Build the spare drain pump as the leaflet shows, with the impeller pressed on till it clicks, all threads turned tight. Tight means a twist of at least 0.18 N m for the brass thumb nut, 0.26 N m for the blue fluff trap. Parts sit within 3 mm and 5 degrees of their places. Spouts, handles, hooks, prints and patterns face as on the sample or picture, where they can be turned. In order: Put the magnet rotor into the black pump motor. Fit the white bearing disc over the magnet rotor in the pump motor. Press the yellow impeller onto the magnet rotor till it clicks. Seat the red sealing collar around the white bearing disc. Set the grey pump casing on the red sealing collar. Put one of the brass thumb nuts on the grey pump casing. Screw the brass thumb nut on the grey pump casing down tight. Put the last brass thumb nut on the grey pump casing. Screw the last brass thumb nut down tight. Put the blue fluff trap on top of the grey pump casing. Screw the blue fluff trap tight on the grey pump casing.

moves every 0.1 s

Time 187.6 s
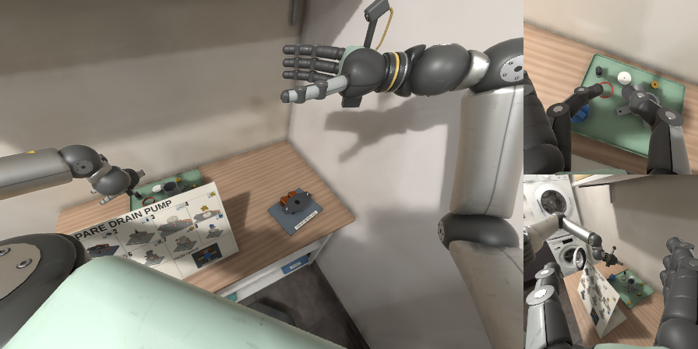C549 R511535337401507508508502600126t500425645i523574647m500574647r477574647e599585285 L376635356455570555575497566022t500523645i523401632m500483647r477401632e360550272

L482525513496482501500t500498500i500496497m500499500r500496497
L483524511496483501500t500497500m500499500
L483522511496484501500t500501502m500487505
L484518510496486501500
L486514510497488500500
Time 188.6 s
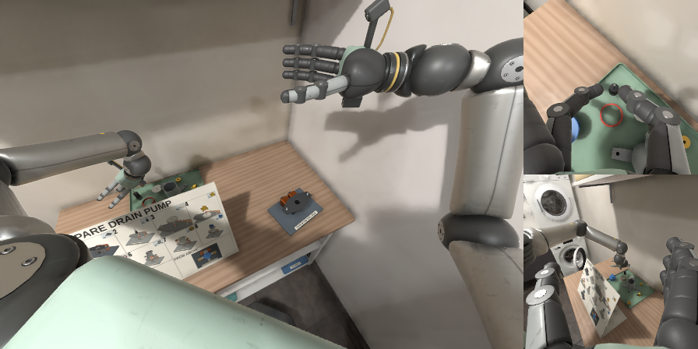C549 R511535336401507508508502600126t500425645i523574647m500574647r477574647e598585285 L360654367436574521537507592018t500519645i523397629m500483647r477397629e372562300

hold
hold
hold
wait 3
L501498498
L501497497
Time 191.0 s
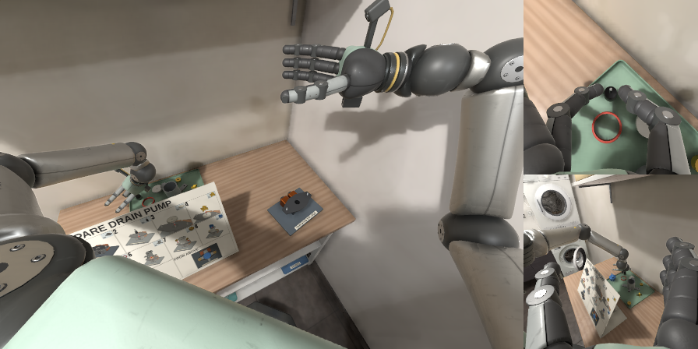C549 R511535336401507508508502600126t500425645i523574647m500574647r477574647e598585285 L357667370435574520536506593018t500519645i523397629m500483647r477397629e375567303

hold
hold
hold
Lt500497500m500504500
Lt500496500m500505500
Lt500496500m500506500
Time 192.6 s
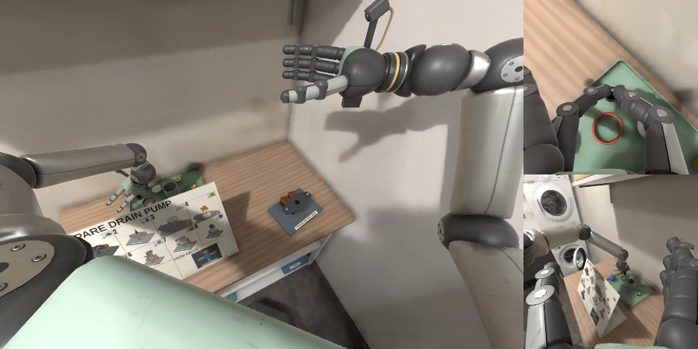C549 R511535336401507508508502600126t500425645i523574647m500574647r477574647e598585285 L356668370435574520536506593000t500512644i523404635m500494646r477404635e375567303

Li500501501r500501501
hold
L501493499
L500484499
L503472500500501500500
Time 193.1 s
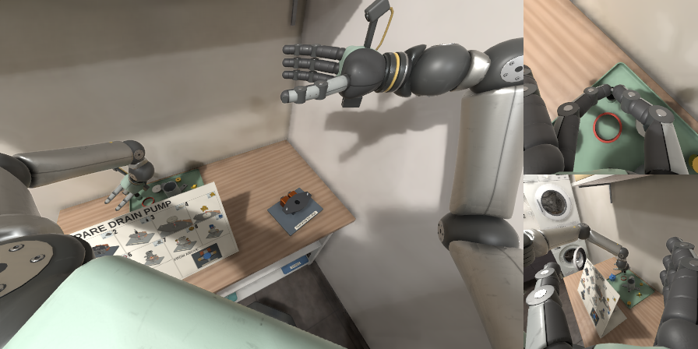C549 R511535336401507508508502600126t500425645i523574647m500574647r477574647e598585285 L356665370435574520536506593000t500511645i523406636m500494647r477406636e374566302

L509461501500503500500
L522461506500508500500
L541470513500516500500
L553479518500521501500e504495508
L558483520500523501500
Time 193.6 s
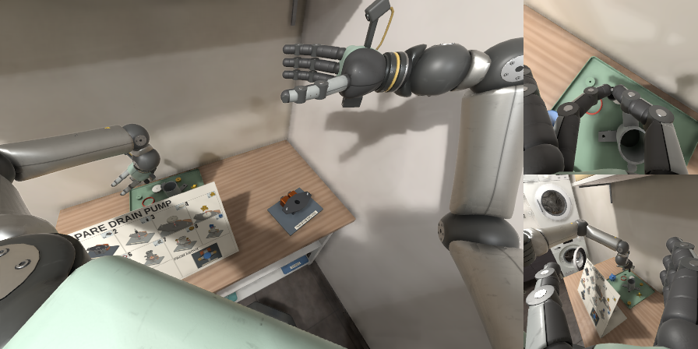C549 R511535336401507508508502600126t500425645i523574647m500574647r477574647e598585285 L375648377443574536559507580000t500511645i523406636m500494647r477406636e373561301

L558485519500523500500
L559487516500523500500
L559487514500521500500
L561487512500521500500
L561488510500521499500
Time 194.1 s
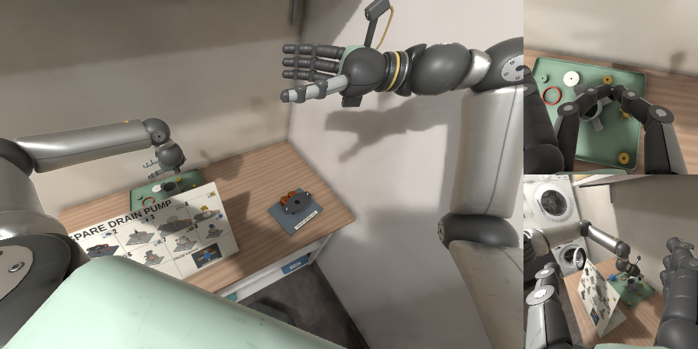C549 R511535336401507508508502600126t500425645i523574647m500574647r477574647e598585285 L405642386460574554584507553000t500511645i523406636m500494647r477406636e377561307

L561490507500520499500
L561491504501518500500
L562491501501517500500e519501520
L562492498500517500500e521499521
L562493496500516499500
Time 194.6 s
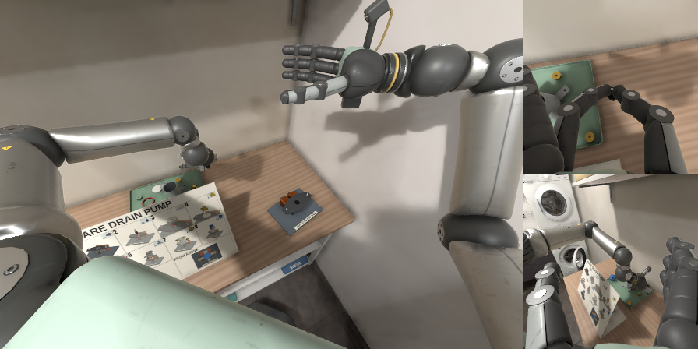C549 R511535336401507508508502600126t500425645i523574647m500574647r477574647e598586285 L438638389481574565598507521000t500511644i523406636m500494647r477406636e385562316

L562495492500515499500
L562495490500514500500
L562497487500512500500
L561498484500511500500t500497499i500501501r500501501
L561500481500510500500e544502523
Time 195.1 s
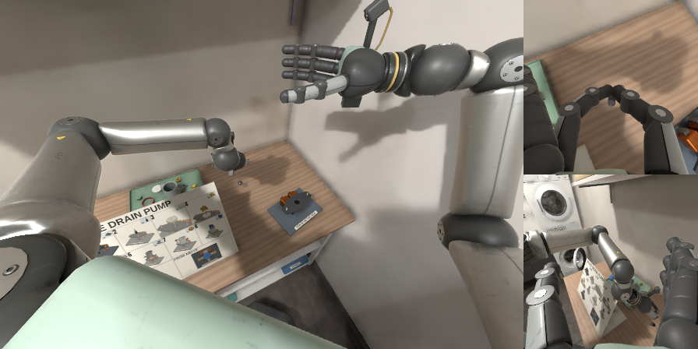C549 R511535336401507508508502600126t500425645i523574647m500574647r477574647e598585285 L472637383498574567600506496000t500510644i523406636m500496646r477406636e402565328

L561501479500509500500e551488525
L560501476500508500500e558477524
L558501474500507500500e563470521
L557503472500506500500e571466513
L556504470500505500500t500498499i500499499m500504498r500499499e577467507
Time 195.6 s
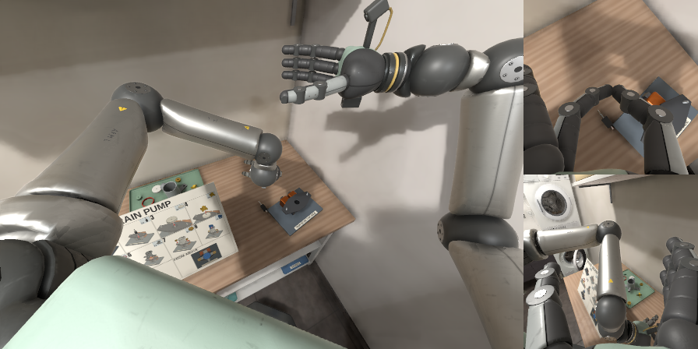C549 R511535336401507508508502600126t500425645i523574647m500574647r477574647e598585285 L507638370508574567598506481000t500510644i523406637m500496646r477406637e435552339

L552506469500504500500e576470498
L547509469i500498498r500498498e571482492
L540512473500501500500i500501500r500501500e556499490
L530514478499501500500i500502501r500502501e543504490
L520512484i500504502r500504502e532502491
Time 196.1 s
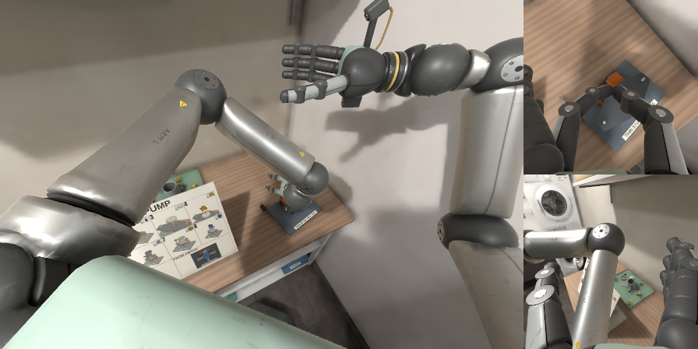C549 R511535336401507508508502600126t500425645i523574647m500574647r477574647e597585285 L528644357511574566597506478000t500510644i523407637m500496646r477407637e468545336

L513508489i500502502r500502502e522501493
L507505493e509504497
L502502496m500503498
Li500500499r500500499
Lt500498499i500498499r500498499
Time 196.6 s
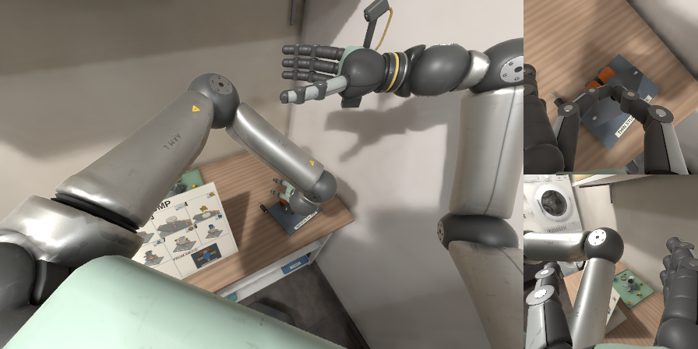C549 R511535336401507508508502600126t500425645i523574647m500574647r477574647e597585285 L532647354511574566597506477000t500510644i523409638m500496646r477409638e475546334

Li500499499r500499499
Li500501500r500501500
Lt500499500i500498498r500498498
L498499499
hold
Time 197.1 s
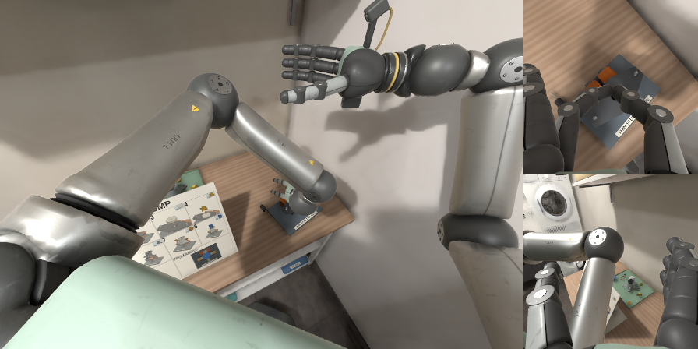C549 R511535336401507508508502600126t500425645i523574647m500574647r477574647e597585285 L531647354511574566597506477000t500510644i523410639m500496646r477410639e474546334

hold
hold
L499491499t500500499i500494496m500502499r500494496
L498482499t500505500i500493495m500494500r500493495
L494478500494497499500t500512501m500485501e486478502
L490479502488493497500t500513501i500491492m500482501r500491492e477471503
